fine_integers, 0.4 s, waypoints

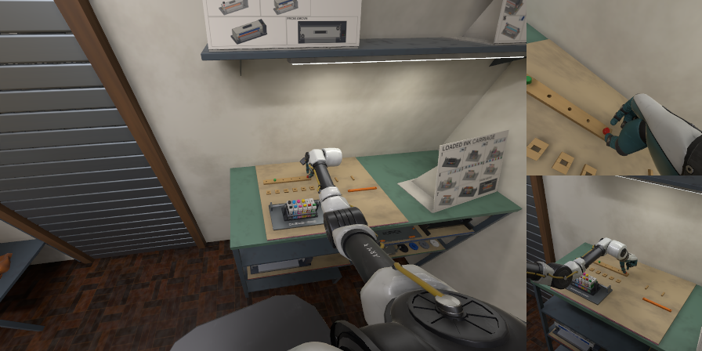R 633 -460 46, 4 -1 -100, 98 -17 4, 8, tips 15 30 124, 15 63 126, 6 43 74, -10 40 66, -21 39 60. Base. Camera 77 -31 665, 69 -22 -69, -31 -95 0
63265,-45953,4574,23839,19981,426,790,1457,3029,12420,1513,6319,12552,620,4320,7377,-995,4037,6626,-2136,3869,5960,0,0,0

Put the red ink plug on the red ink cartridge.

63304,-45735,3422,23835,19971,424,814,1470,2990,12419,1471,6356,12552,611,4317,7383,-998,4037,6622,-2071,3880,5909,0,0,1
